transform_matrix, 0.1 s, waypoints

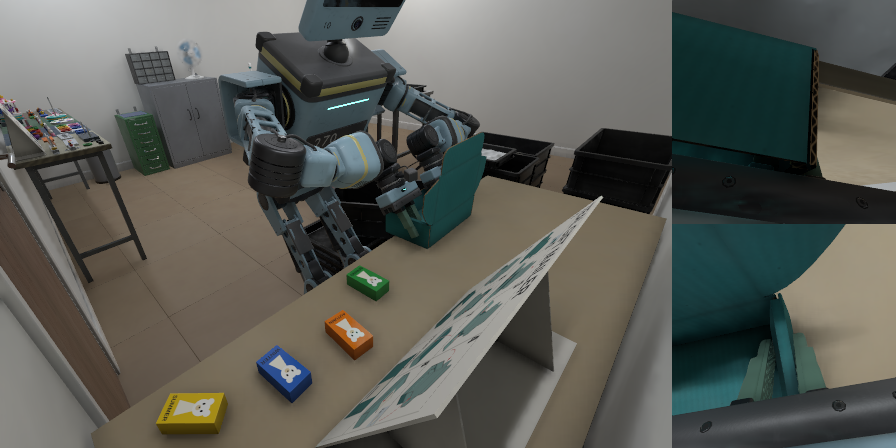R 484 -92 36, 59 3 -81, 1 -100 -3, 20. L 464 123 21, 57 0 -82, 0 100 0, 9. Base. Camera 869 -717 478, -64 58 -50, 69 72 -5
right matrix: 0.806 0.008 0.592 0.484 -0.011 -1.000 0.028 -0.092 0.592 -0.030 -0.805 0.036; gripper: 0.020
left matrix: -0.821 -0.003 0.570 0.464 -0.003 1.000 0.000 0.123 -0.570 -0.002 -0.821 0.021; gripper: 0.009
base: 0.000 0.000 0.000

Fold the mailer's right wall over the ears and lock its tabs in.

right matrix: 0.810 0.002 0.586 0.484 -0.003 -1.000 0.008 -0.095 0.586 -0.009 -0.810 0.038; gripper: 0.011
left matrix: -0.810 -0.005 0.586 0.464 -0.013 1.000 -0.010 0.122 -0.586 -0.016 -0.810 0.020; gripper: 0.001
